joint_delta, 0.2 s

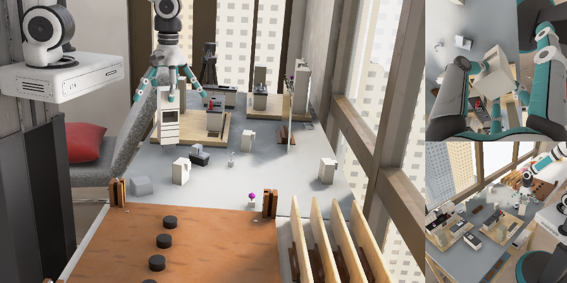R joints -20 0 139 0 40 -111, 371 118 174, -1 0 -100, -65 76 0, 51, tips 0 -34 146, 98 -32 141, 19 27 146, -20 27 146, -100 -32 140. Torso joints 762. Base. Camera 927 -974 518, -33 87 -37, 93 36 4

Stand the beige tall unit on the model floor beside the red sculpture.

R499499500500502504485t500511496i494502503m495491497r504493497l500500500 B500500500
